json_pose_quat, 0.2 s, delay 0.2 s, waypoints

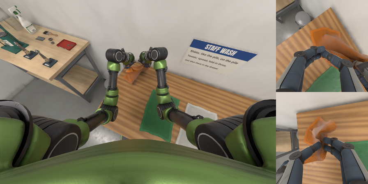R 635 -54 1100, 38 0 -92, -37 -92 -16, 3, tips 0 -9 142, 12 11 145, -12 10 144. L 622 66 1100, 38 0 -93, 38 -91 15, 0, tips 0 6 141, 12 -1 142, -12 -9 145. Base. Head 0 63. Camera 98 0 1663, 45 0 -89, 0 -100 0
{"right": {"position": [0.635, -0.054, 1.100], "rotation": [0.042, -0.960, 0.201, -0.190], "gripper": 0.003, "thumb": [0.000, -0.009, 0.142], "index": [0.012, 0.011, 0.145], "middle": [-0.012, 0.010, 0.144]}, "left": {"position": [0.622, 0.066, 1.100], "rotation": [0.039, 0.959, 0.207, 0.189], "gripper": 0.000, "thumb": [0.000, 0.006, 0.141], "index": [0.012, -0.001, 0.142], "middle": [-0.012, -0.009, 0.145]}, "base": [0.000, 0.000, 0.000], "head": [-0.002, 1.099]}

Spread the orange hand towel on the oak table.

{"right": {"position": [0.665, -0.064, 1.160], "rotation": [0.064, -0.932, 0.215, -0.284], "gripper": 0.000, "thumb": [0.000, 0.008, 0.134], "index": [0.012, -0.004, 0.138], "middle": [-0.012, -0.004, 0.138]}, "left": {"position": [0.662, 0.066, 1.160], "rotation": [0.056, 0.939, 0.184, 0.285], "thumb": [0.000, -0.009, 0.133], "index": [0.012, 0.006, 0.138], "middle": [-0.012, 0.007, 0.137]}, "head": [-0.009, 1.101]}
